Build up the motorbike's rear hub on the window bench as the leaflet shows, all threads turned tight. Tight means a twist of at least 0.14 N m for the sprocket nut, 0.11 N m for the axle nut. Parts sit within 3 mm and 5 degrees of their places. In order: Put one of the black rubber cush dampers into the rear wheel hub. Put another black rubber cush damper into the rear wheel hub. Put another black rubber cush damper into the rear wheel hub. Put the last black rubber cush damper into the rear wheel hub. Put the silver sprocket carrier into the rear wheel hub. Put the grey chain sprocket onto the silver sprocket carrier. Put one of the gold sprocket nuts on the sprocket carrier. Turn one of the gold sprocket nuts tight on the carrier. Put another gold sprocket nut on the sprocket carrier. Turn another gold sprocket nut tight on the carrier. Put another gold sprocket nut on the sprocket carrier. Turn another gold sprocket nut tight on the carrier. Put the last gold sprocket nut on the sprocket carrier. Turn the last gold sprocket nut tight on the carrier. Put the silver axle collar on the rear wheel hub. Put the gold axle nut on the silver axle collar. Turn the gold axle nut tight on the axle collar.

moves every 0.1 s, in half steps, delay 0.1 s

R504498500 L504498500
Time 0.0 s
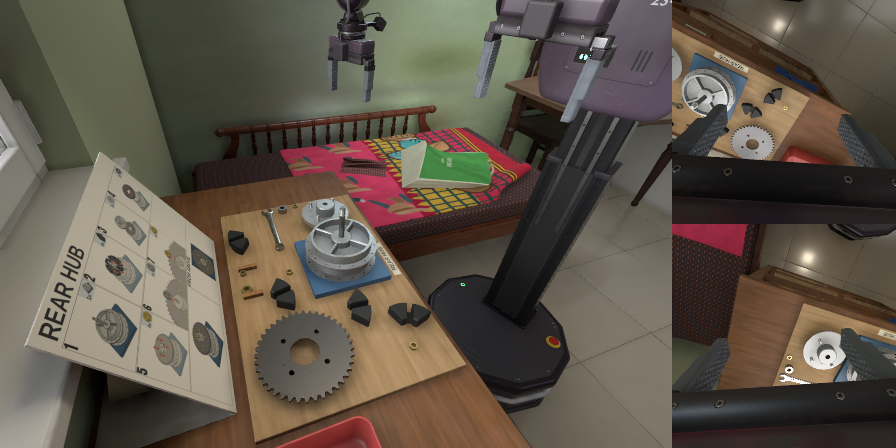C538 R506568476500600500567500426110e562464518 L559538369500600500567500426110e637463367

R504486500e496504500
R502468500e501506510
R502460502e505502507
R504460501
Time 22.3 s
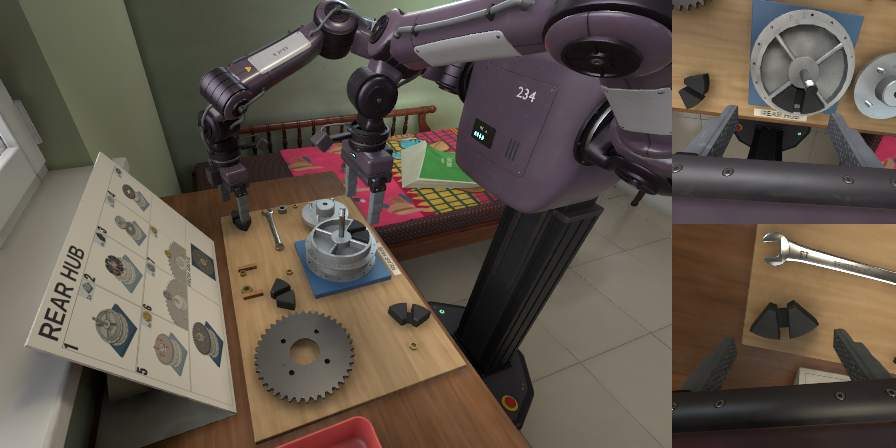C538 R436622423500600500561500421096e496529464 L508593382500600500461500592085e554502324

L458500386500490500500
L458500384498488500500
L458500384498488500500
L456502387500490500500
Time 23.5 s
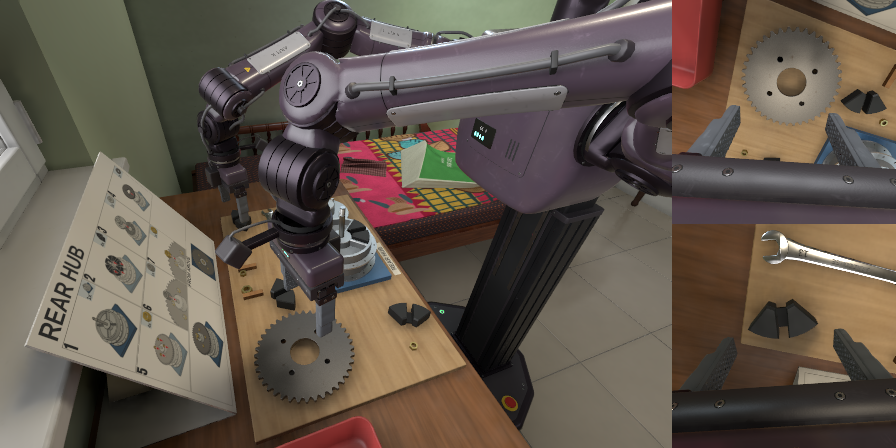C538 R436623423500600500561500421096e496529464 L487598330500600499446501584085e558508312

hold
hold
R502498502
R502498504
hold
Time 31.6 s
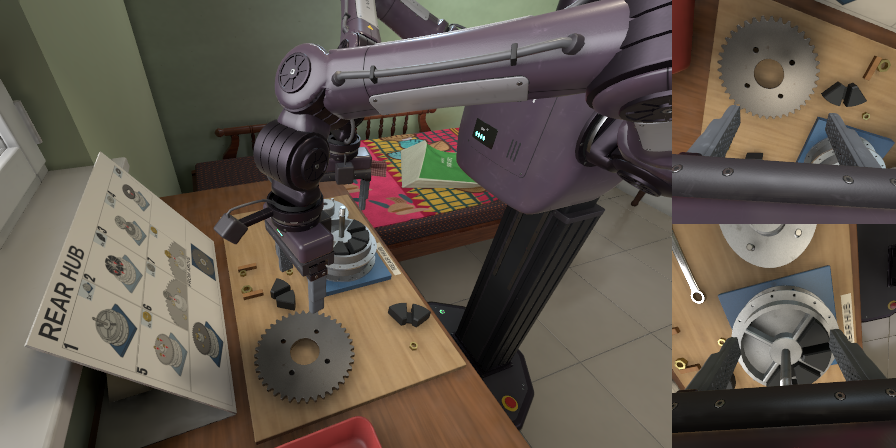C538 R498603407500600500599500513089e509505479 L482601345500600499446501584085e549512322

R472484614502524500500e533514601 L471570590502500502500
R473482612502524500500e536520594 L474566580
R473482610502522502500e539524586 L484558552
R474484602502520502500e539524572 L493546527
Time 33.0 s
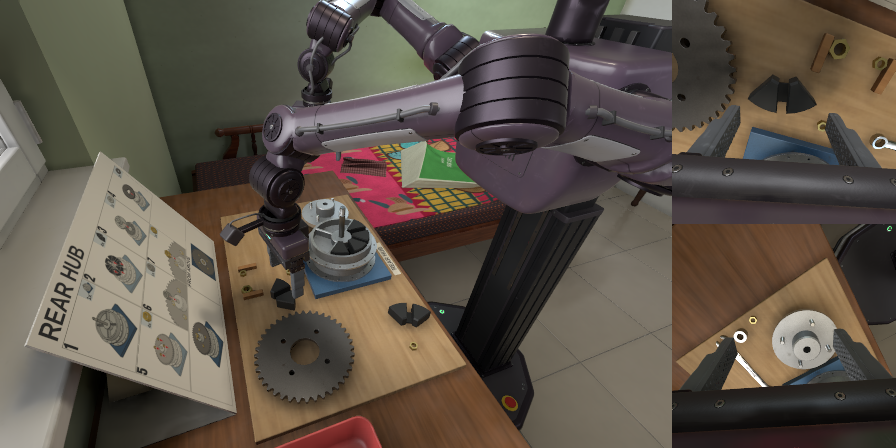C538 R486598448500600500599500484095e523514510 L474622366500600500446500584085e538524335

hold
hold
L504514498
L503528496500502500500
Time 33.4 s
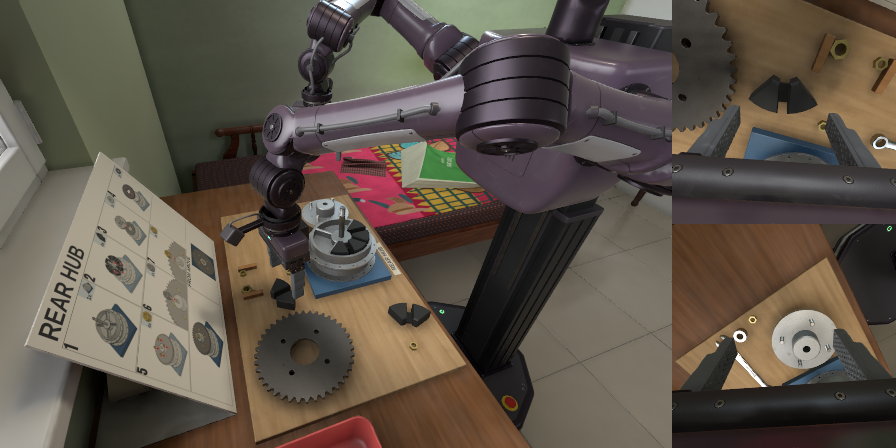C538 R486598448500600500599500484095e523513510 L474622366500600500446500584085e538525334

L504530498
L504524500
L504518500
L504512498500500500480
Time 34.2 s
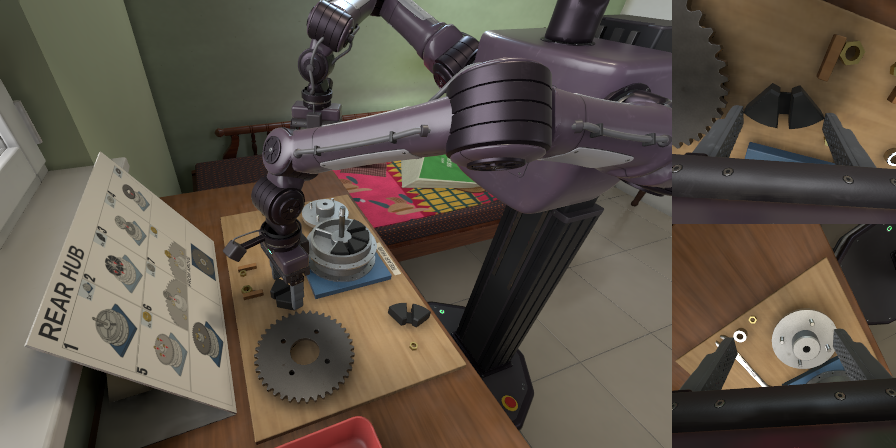C538 R486598448500600500599500484095e523513510 L474630365500600500446500584075e537529335

hold
L504496500
L504484500
L504468498
L504444498
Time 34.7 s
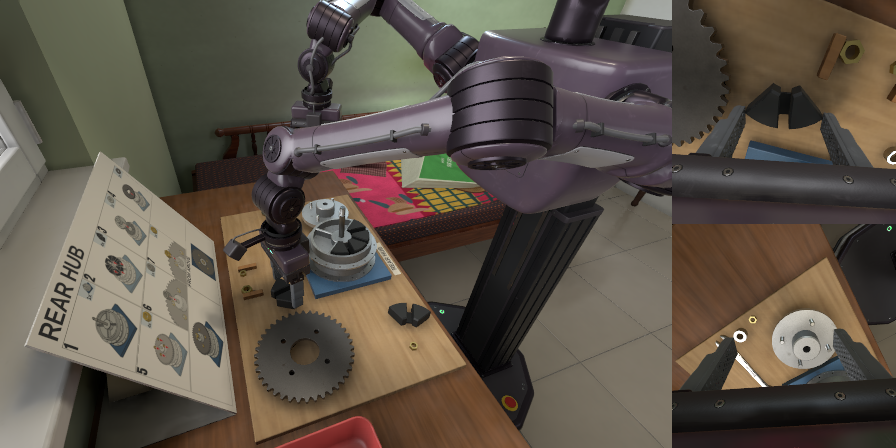C538 R486598448500600500599500484095e523513510 L474628365500600500446500584074e538527334

L504422500500498500500
L507410505500486500500
L511408511500472500500
L519412524500456500500e512462513
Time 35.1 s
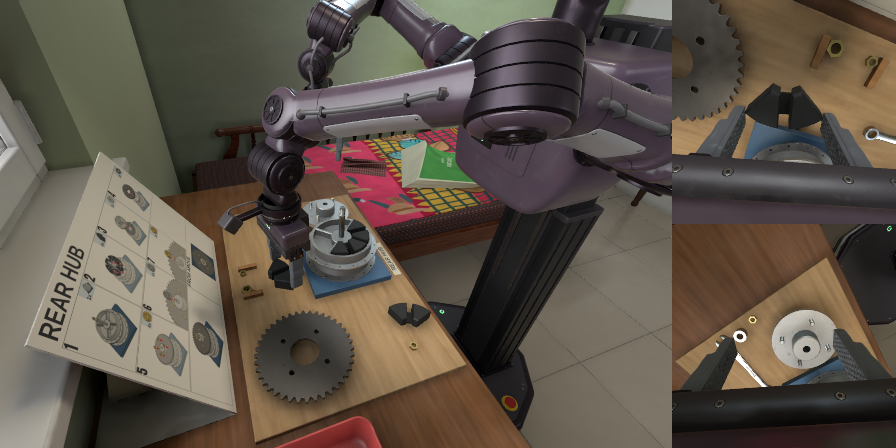C538 R486598448500600500599500484095e523513510 L475611366500600500440500580074e541518334

L527416539500444498500e515456520
L542426561500436498500e518450530
L552438580500430500500e521448536
L560450591500428500500e519456538
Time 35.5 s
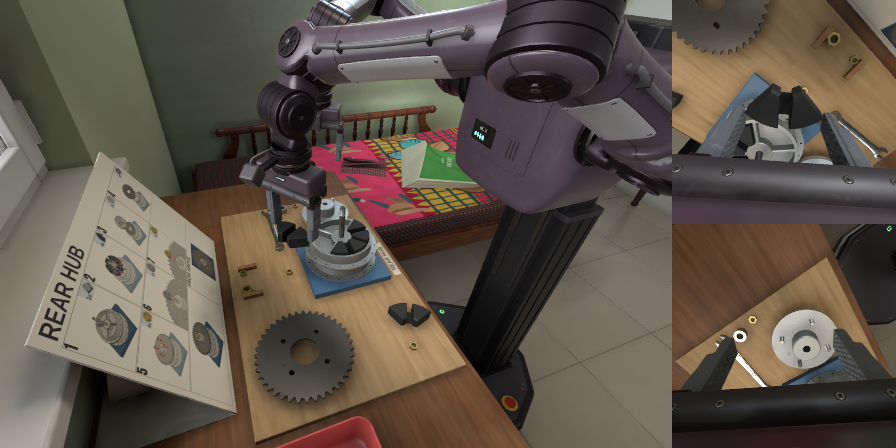C538 R486598448500600500599500484095e523513510 L482593377500600500411500546074e546506338

L562462593502428500500e513466539
L559488587502430498500e502488534
L552516576502434498500e485514528
L532550548500444500500
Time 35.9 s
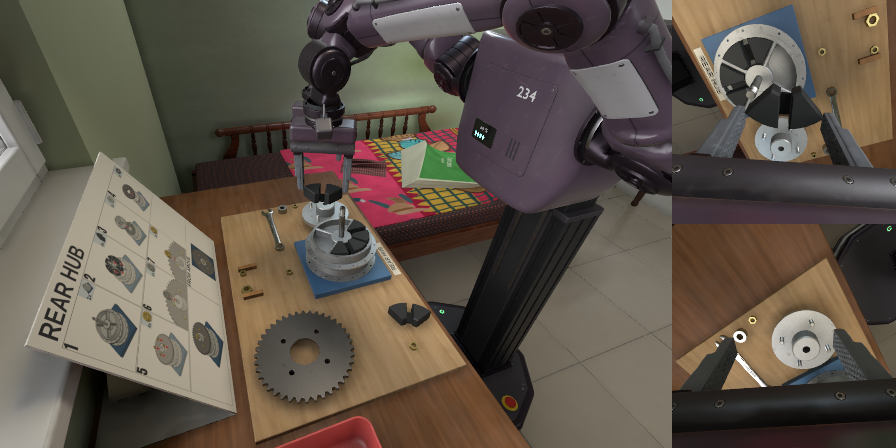C538 R487598448500600500599500484095e523513510 L494588397500600500400500494074e546503345

L515572520500456500500
L506568503502474500500
L504550498
L504524498
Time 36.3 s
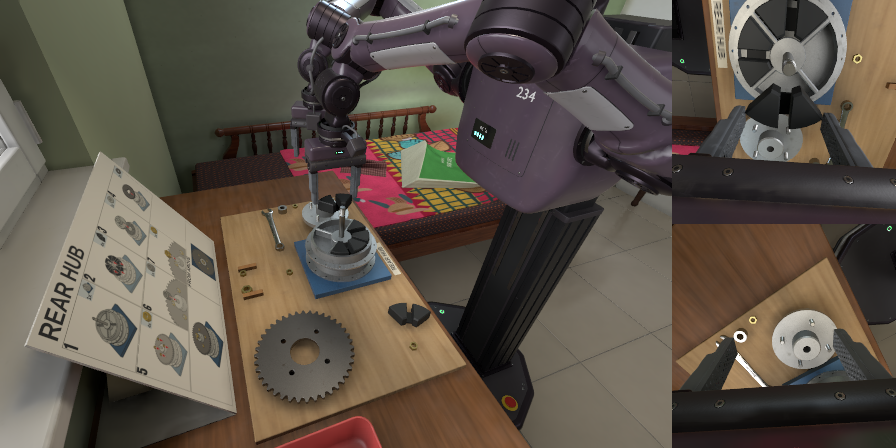C538 R486598448500600500599500484095e523513510 L497602402500600500406500467074e541512345

hold
hold
hold
hold
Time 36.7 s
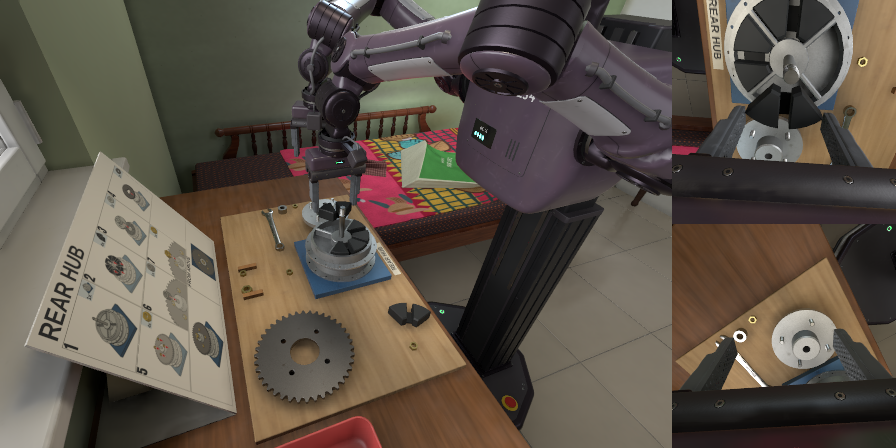C538 R487598448500600500599500484095e523513510 L497604402500600500406500467074e541512344

hold
hold
L502500498
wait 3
L504508500500498500500
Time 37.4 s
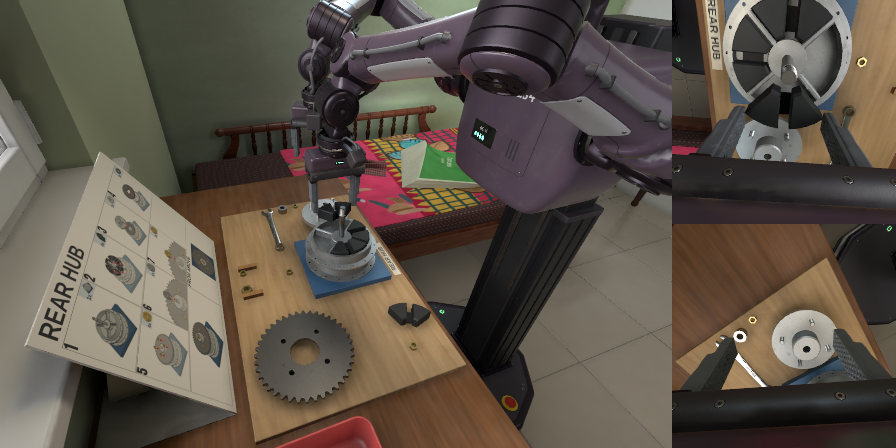C538 R486598448500600500599500484095e523513510 L497604402500600500406500467074e541512344

L504518501
L502528502500498500500
L502536500
L502534498
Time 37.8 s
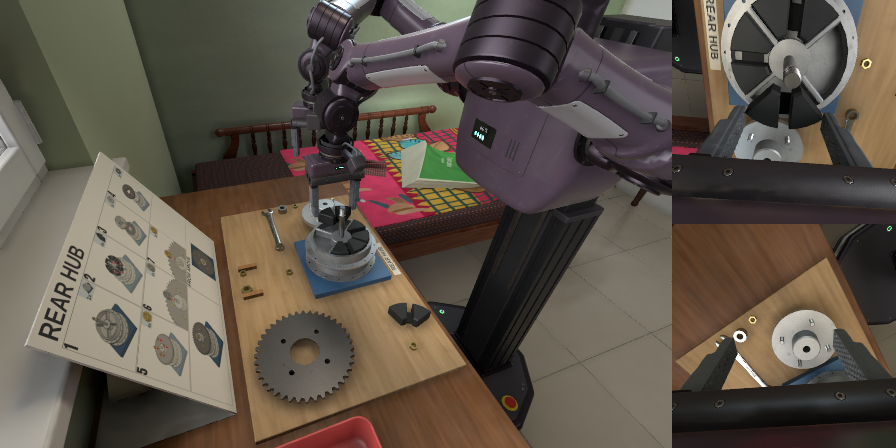C538 R486598448500600500599500484095e523513510 L497609402500600500406500466074e539516345

L504528498
L504516500
hold
hold
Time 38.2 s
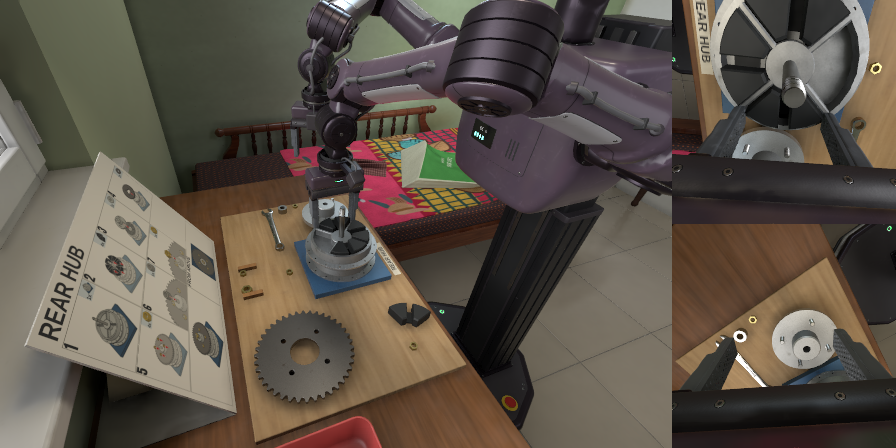C538 R486598448500600500599500484095e523513510 L497614402500600500406500466074e538518345

hold
L502498498500500500515
hold
hold
hold
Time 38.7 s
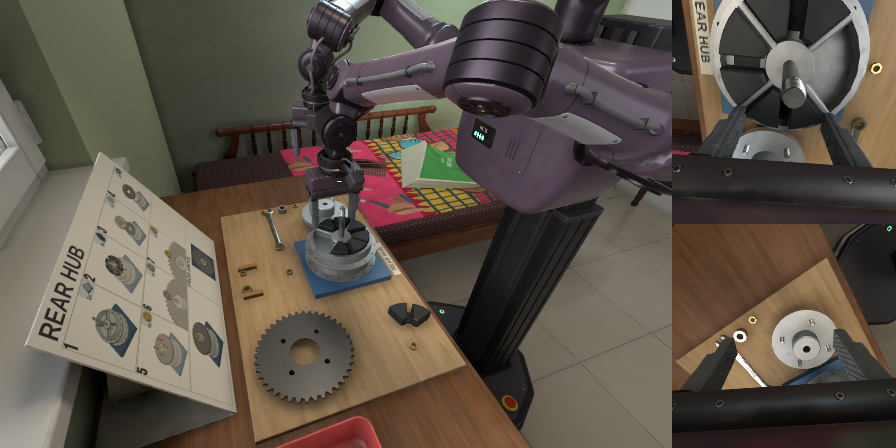C538 R486598448500600500599500484095e523513510 L497614402500600500406500466074e538518345

hold
hold
hold
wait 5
L505486495e504488501
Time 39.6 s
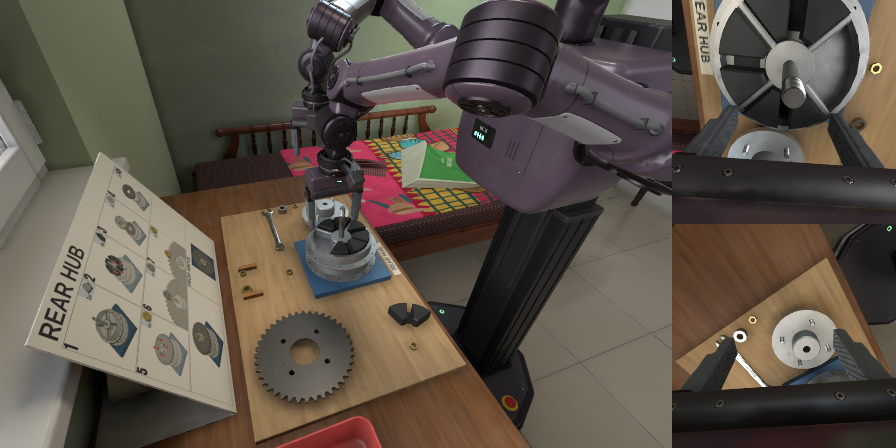C538 R486598448500600500599500484095e523513510 L497614402500600500406500466089e538518345

L506466487
R504486498 L515456462
R505464495 L529462424
R515452474 L540472396
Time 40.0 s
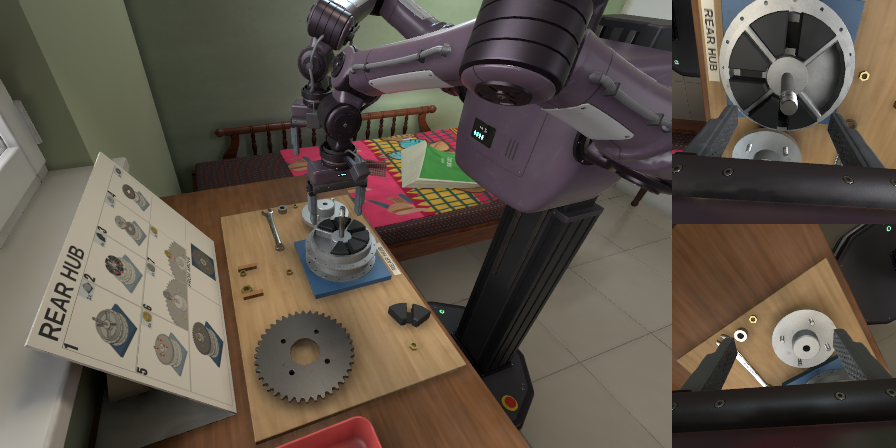C538 R487595448500600500599500484095e524512510 L500607393500600500406500466089e543513336

R531454442 L544482386e549480405
R542468418 L544488384e557482410
R551490403e476462432 L544488386e562490414
R554506399e470468423 L542488386e569496419
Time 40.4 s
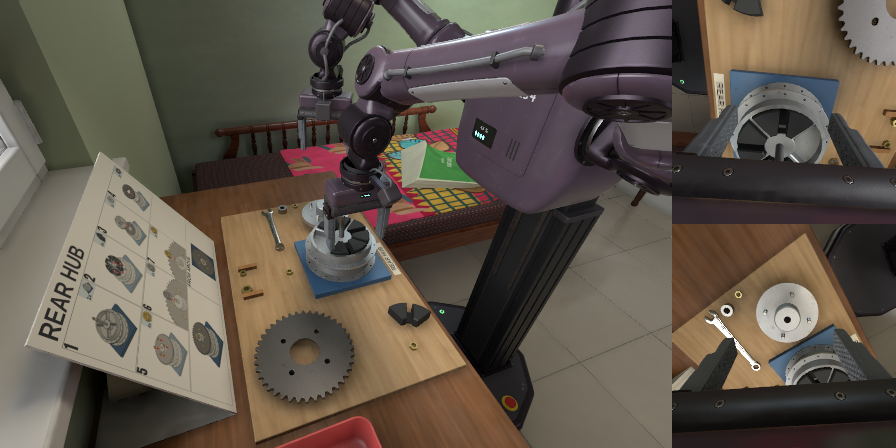C538 R495588431500600501599501484095e520504499 L509603368500600500406500466089e556509314

R556508396e467474415 L542488386e575498424
R556508394e467480409 L544488386e580502430
R557508392e470484403 L544488384e583506435
R557508392e477488398 L544488386e584510443
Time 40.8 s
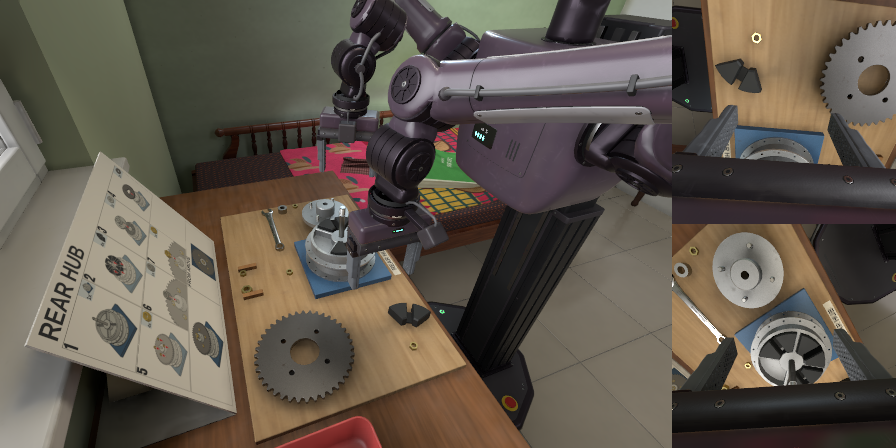C538 R507590408500600501599501484095e514499479 L518601342500600501406500466089e575510298

R556510394e483494395 L544488386e585516451
R556510396e491500392 L543488390e582520460
R556508396e499502391 L539488394498500500500e575522469
R554508397e507506392 L533490411e558520477
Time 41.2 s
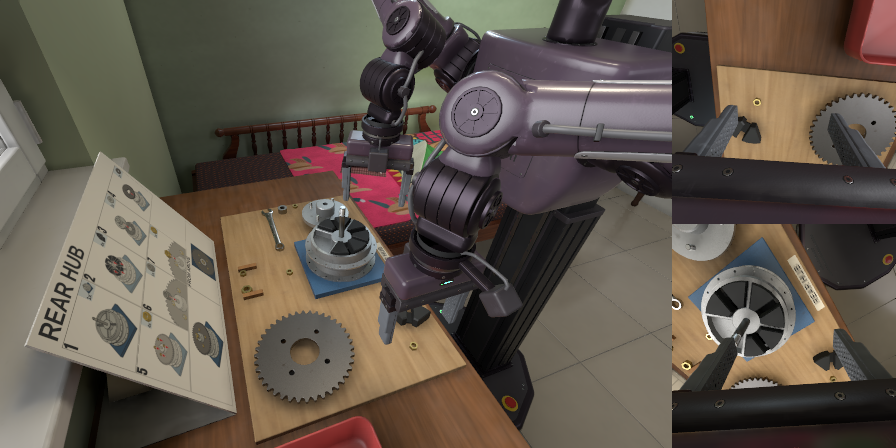C538 R519592384500600501599500484095e512498455 L528599317500600501406500466089e594514288

R554508397e515510393 L522492437
R551516403e522516397 L512494464
R547526410e524522402 L507496489
R540546429e518532417
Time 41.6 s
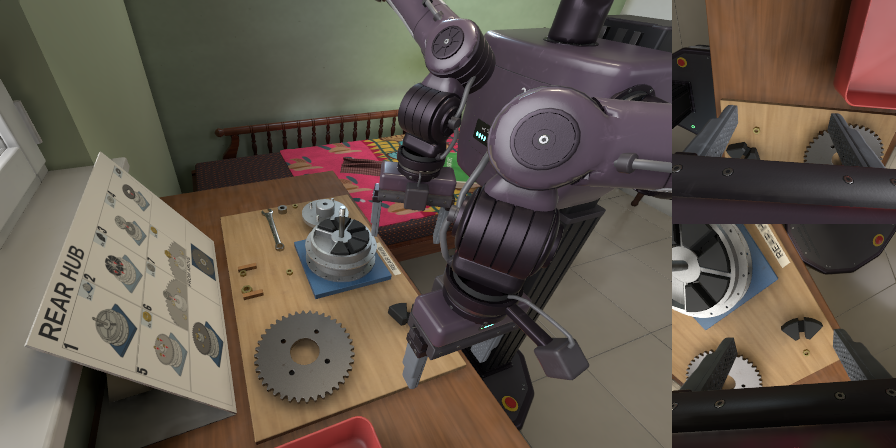C538 R530596361500600501599500484095e517501432 L531598308500600500406500466089e600517286

R525568457e505542439
R510582481e493548457
R501588496e488548469
R500578502e489542477
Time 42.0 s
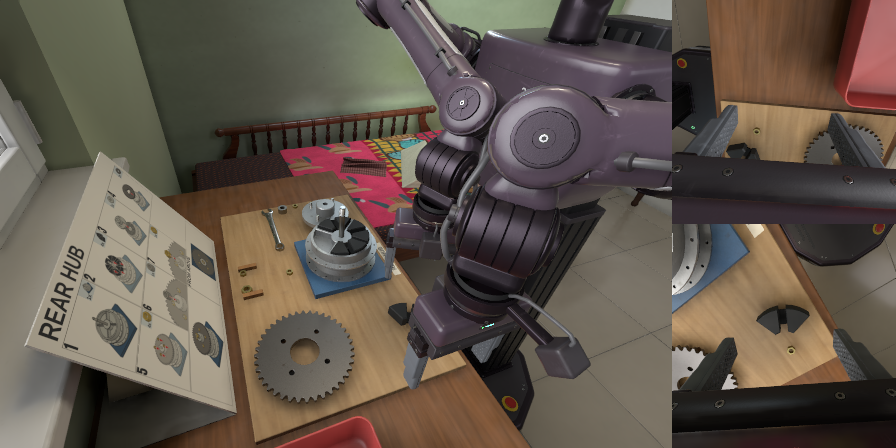C538 R534614355500600501599500484095e517511420 L531598308500600500406500466089e600517286

R500556504
R500534504
R500514504
L500498502
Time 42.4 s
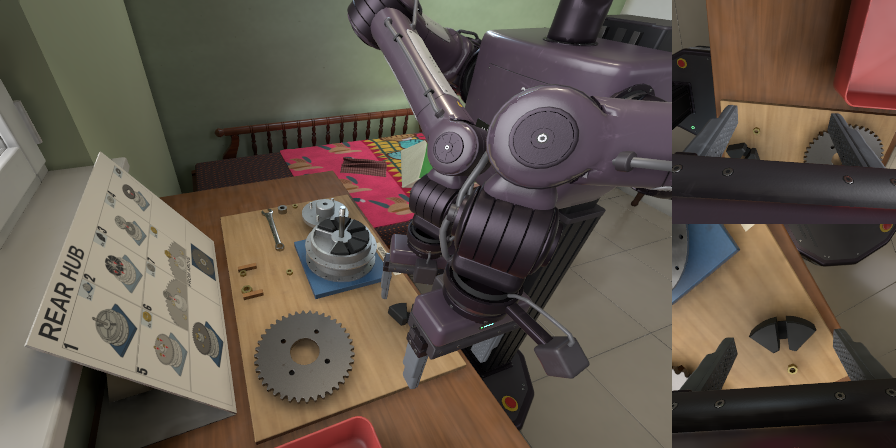C538 R534623355500600501599500484095e516516418 L531598308500600500406500466089e600517286

hold
hold
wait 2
R499498504 L501498506
hold
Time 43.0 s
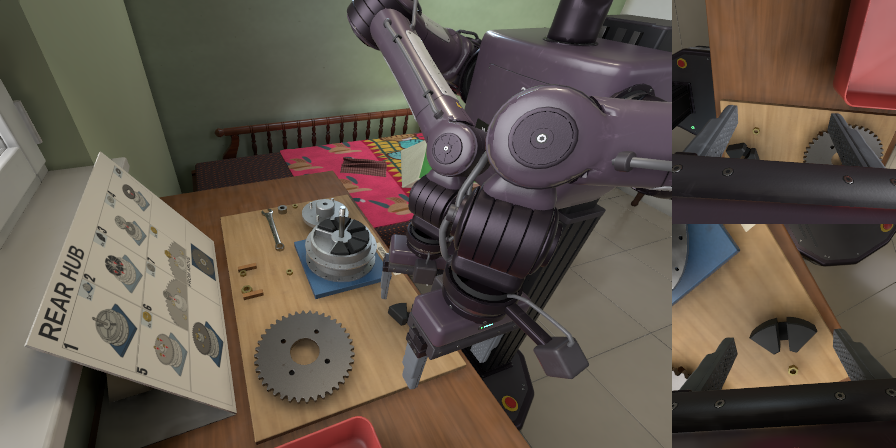C538 R534622355500600500599500484095e516515418 L531598308500600500406500466089e600516286

hold
hold
hold
R502514504498498500500
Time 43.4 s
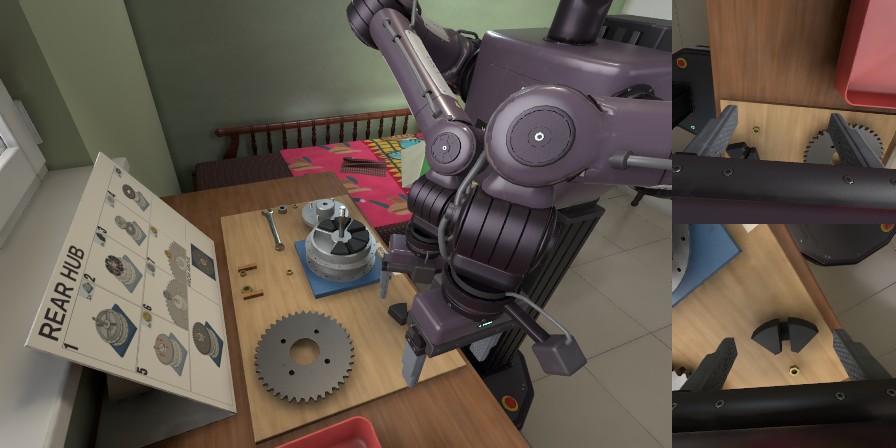C538 R533622355500600500599500484095e515515418 L531598308500600500406500466089e600516286

R502528504498496500500
R502528504
R500522502
R500518502
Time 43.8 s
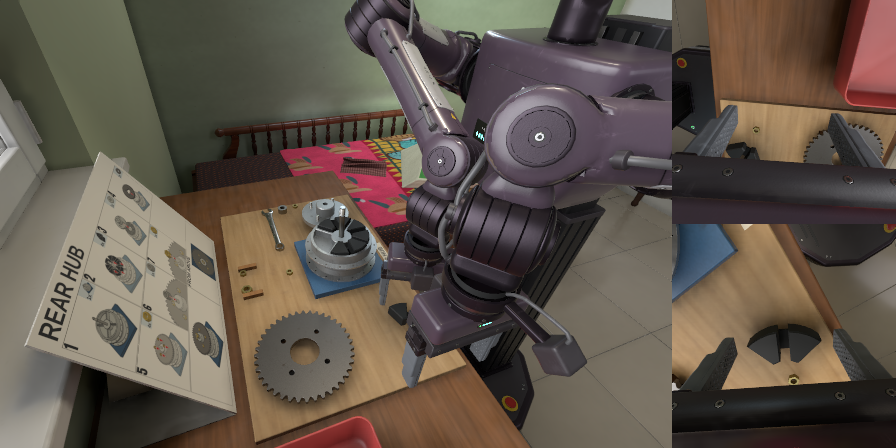C538 R533628355500600500599500486095e515519417 L531598308500600500406500466089e600516286

R502512502500500500469
R502506502
hold
hold
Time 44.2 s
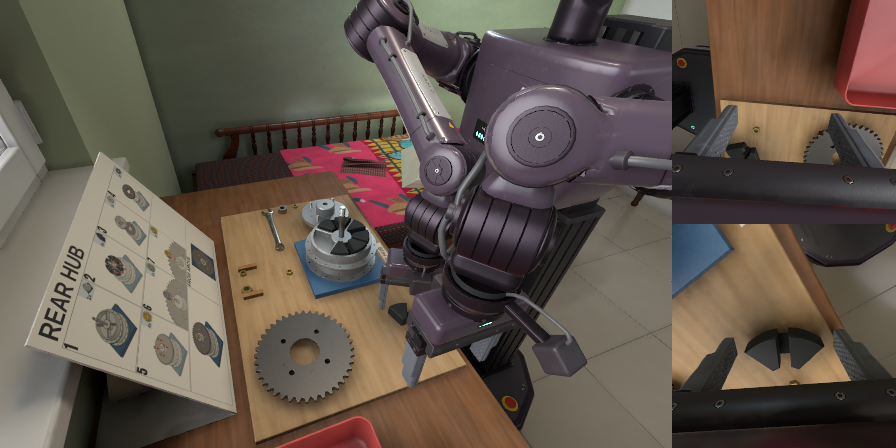C538 R533630355500600500599500486095e515520416 L531598308500600500406500466089e600516286

hold
hold
hold
hold
